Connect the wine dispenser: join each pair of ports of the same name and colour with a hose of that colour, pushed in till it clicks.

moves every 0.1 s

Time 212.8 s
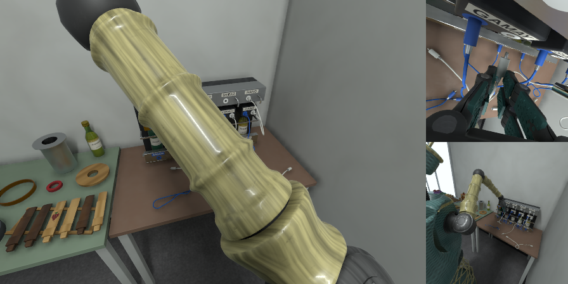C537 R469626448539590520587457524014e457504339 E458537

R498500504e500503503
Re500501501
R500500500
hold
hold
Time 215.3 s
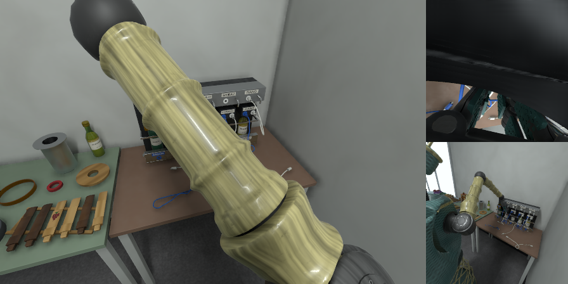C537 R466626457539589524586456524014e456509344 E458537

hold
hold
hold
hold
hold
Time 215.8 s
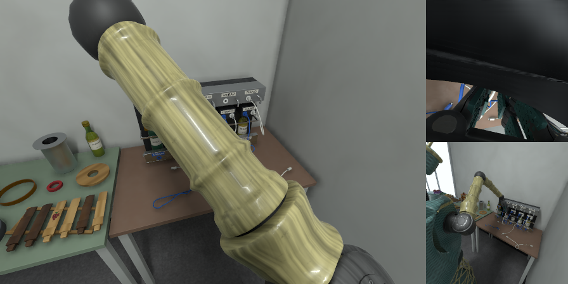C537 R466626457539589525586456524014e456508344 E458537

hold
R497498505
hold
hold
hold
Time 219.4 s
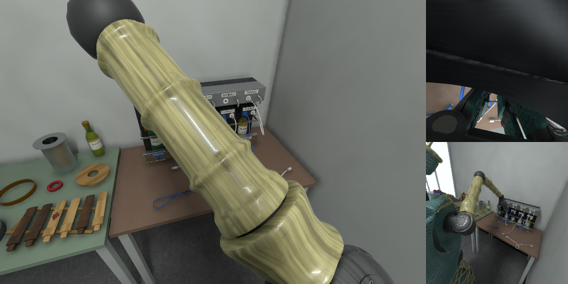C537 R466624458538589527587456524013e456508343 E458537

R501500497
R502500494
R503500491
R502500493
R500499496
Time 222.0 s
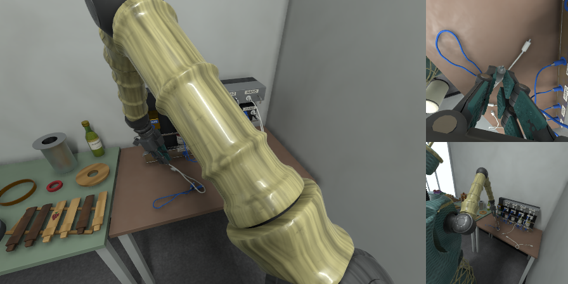C537 R443648412532595501532488594013e464502345 E458537

R469540502491478493500
R470542501492480494500
R475542500495486495500
R481539500497491497500
R488533499499495499500
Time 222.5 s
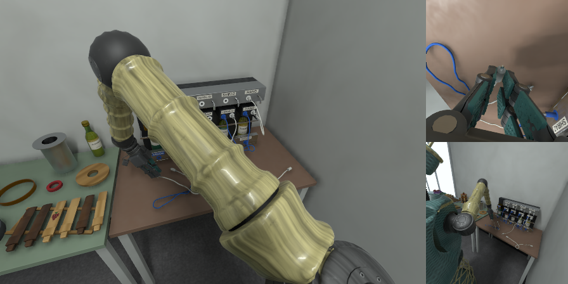C537 R428670413542591500500500600013e452526352 E458537

R494525499
R498515499
R500508499
R500503499500500500500
hold
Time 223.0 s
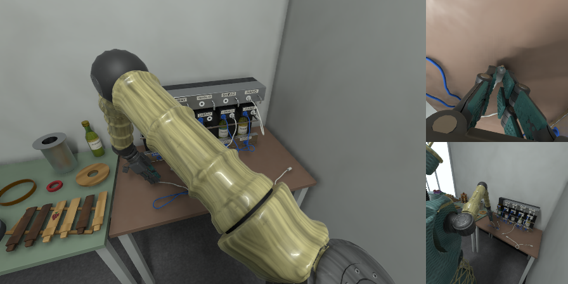C537 R427678413542591500499500600013e450533354 E458537

hold
hold
R500500500500500500510
hold
hold
R500499500
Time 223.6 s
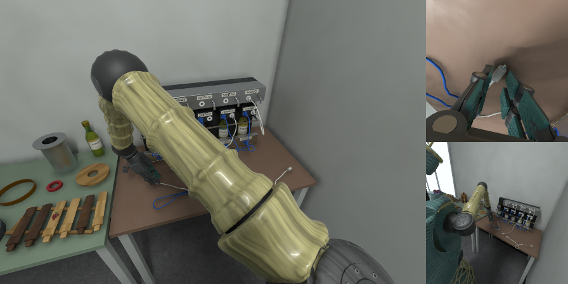C537 R427678413542591500499500600023e450533354 E458537

R500496495
R500492488
R501486478500500502500
R501478470500500505500
R503471473500500509500
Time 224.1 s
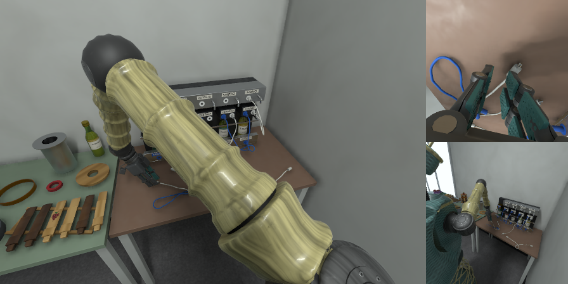C537 R427672404539592501499500600023e451523349 E458537

R505465483500500515500
R505467502499500520500
R505477526499500522500
R504497537499500521500
R503519533499500518500
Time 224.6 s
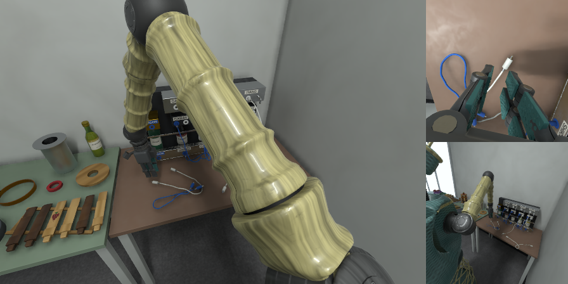C537 R429660409505600501499499600023e477506359 E458537

R502529521499500514511
R501528510499500508500
R501520503500500504500
R500512500
R500505500
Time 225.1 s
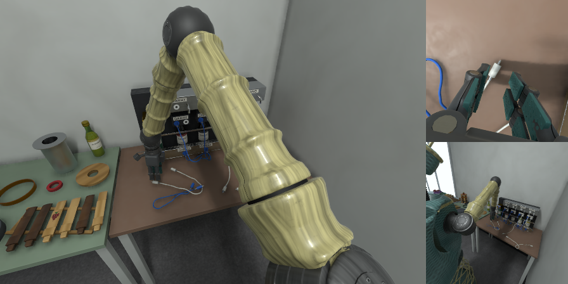C537 R429672415491600500499500600034e486516371 E458537

R500502500
hold
hold
hold
R503501497500503500496
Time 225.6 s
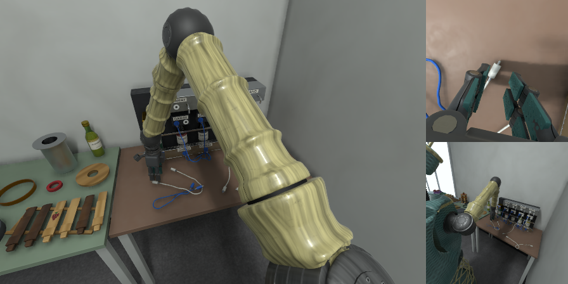C537 R430673415491600500499500600034e486516371 E458537

R506503495500506500500
R507505493500510500500
R506507493500513500500
R505512494500511499500
R504516495500508499500
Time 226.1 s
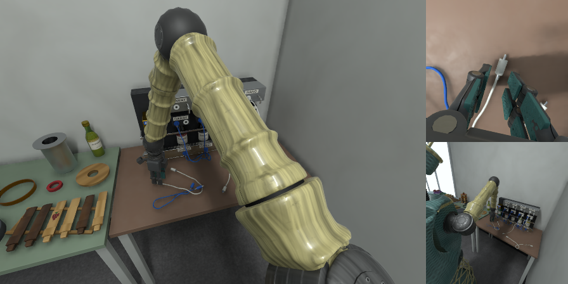C537 R433677412492600501518500598030e482516369 E458537

R502516497500504500500
R501513499
R500508500
R500504500
R500501500
hold
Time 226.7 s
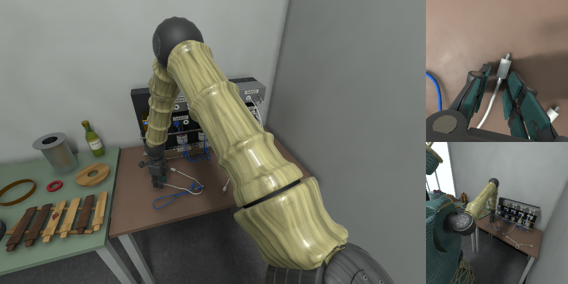C537 R433682411492600501520500598031e480520370 E458537

R500501500
hold
R500501499500500500490
R500501499500500500490
R500501500501500500490
R500501500501500500478
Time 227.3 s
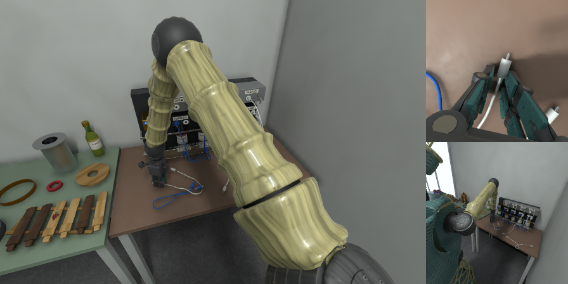C537 R433682411492600502520500598017e480520370 E458537

hold
hold
R500499500
R500491500
R500480500
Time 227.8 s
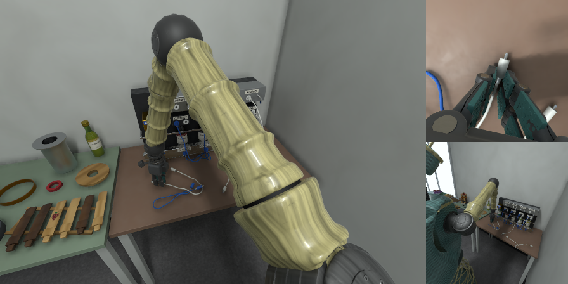C537 R433680411492600502520500598014e480519369 E458537

R504466499500502500500
R508457498501504500500
R513453497503507499500
R518453495504511498500
R521454494506514498500
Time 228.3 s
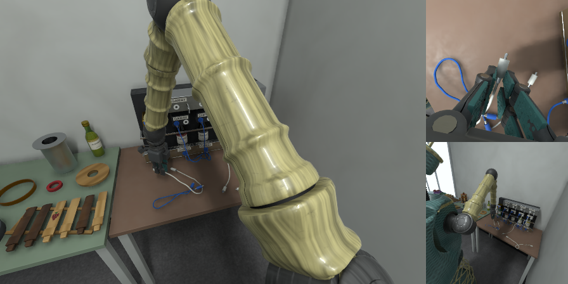C537 R440657409493599508533495594014e484500358 E458537

R524456495507517497500
R526457498507518496500
R525458501506518496500
R525460505506519496500
R526461508506519495500
